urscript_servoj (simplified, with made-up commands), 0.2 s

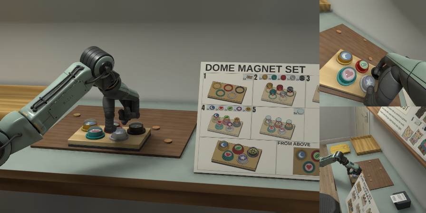R joints 40 1 121 17 -89 -25, 478 -230 60, 0 0 -100, 98 -18 0, 25, tips 22 26 129, 22 87 131, 8 52 87, -13 50 76. Torso joints 632. Base. Camera -882 -771 622, 90 28 -32, 28 -96 -3
servoj([0.6914, 0.0229, 2.1112, 0.2990, -1.5559, -0.4278])
rq_move(200)
set_thumb([0.022, 0.026, 0.129])
set_index([0.022, 0.087, 0.131])
set_middle([0.008, 0.052, 0.087])
set_ring([-0.013, 0.050, 0.076])
set_torso([0.632])
set_base([0.000, 0.000, 0.0000])

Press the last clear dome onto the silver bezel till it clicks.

servoj([0.6899, 0.0681, 2.1702, 0.2992, -1.6555, -0.3958])
rq_move(176)
set_thumb([0.018, 0.018, 0.138])
set_index([0.021, 0.093, 0.139])
set_middle([0.008, 0.053, 0.089])
set_ring([-0.013, 0.048, 0.080])
